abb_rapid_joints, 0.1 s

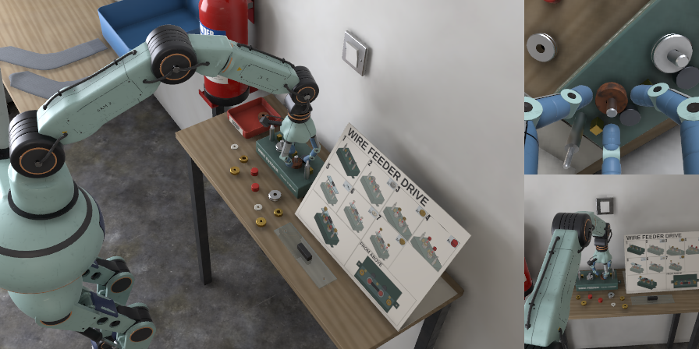R joints 11 48 67 2 57 -34, 602 -120 84, 0 0 -100, 93 38 0, 41, tips 0 -29 146, 25 14 147, -25 14 147. Torso joints 269. Base. Camera -75 -1178 1361, 32 60 -73, 88 -47 1
MoveAbsJ [10.9,47.9,67.1,1.8,57.1,-33.9], vmax, fine, tool0;
g_MoveTo 41.3;
Set_thumb [0.0,-28.7,146.5];
Set_index [25.0,14.3,146.6];
Set_middle [-24.8,14.0,146.9];
Set_torso [269.1];
Set_base [0.0,0.0,0.0];

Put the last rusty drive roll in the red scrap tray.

MoveAbsJ [10.9,49.0,67.5,1.7,55.4,-33.7], vmax, fine, tool0;
g_MoveTo 41.1;
Set_thumb [0.0,-28.2,146.4];
Set_index [24.7,14.0,146.5];
Set_middle [-24.7,14.0,146.9];
